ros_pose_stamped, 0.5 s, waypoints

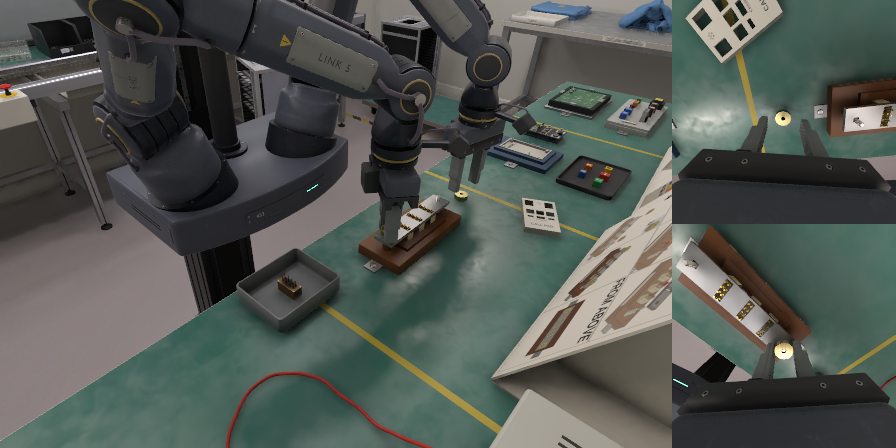R 435 -24 59, 0 0 -100, 77 -64 0, 25. L 438 217 45, 0 0 -100, -21 -98 0, 46. Base. Camera 741 -479 461, -55 60 -59, 74 68 0
right_pose: {position: {x: 0.4355, y: -0.0236, z: 0.0591}, orientation: {x: -0.906, y: -0.424, z: -0.001, w: 0.000}}
right_gripper: {position: 0.0246}
left_pose: {position: {x: 0.4382, y: 0.2169, z: 0.0450}, orientation: {x: -0.994, y: 0.108, z: 0.000, w: 0.000}}
left_gripper: {position: 0.0460}
base: {forward: 0.0000, left: 0.0000, turn_left: 0.000}

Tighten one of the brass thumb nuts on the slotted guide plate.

right_pose: {position: {x: 0.4353, y: -0.0236, z: 0.0585}, orientation: {x: -0.990, y: -0.141, z: -0.002, w: 0.004}}
right_gripper: {position: 0.0123}
